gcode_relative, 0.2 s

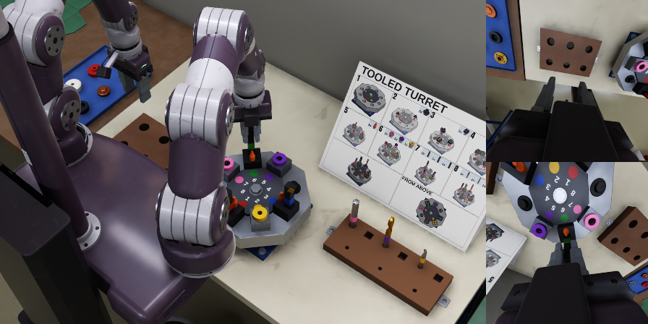R 434 8 192, 0 0 -100, -71 70 0, 16. L 331 273 258, 0 0 -100, 1 -100 0, 45. Base. Camera -343 -682 1362, 46 43 -77, 64 -76 -4

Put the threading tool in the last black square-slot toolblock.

T1 G91 G1 X0.4 Y-0.2 Z-5.1 A0.0 B0.0 C0.0 S7.4
